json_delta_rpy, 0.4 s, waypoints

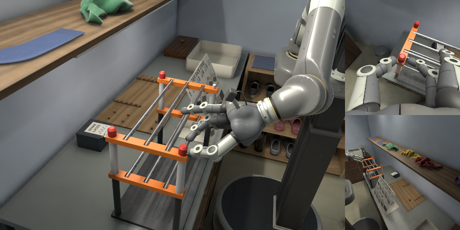R 358 696 371, 81 20 -56, 30 -95 10, 27, tips 0 -27 175, 30 100 175, 0 23 178, -30 100 175. Base. Camera 262 1267 820, 22 -81 -54, -95 -30 5

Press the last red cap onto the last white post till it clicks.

{"arm": {"position": {"x": -23.9, "y": -29.9, "z": 28.8}, "rotation": {"roll": 0.2, "pitch": 1.4, "yaw": -2.0}, "grip": 0.25, "thumb": {"thumb_x": 0.0, "thumb_y": -4.2, "thumb_z": 0.0}, "index": {"index_x": 0.0, "index_y": 22.0, "index_z": -15.3}, "middle": {"middle_x": 0.0, "middle_y": 6.0, "middle_z": -0.1}, "ring": {"ring_x": 0.0, "ring_y": 23.0, "ring_z": -15.9}}, "base": {"forward": -0.1, "left": 0.0, "turn_left": 0.0}}
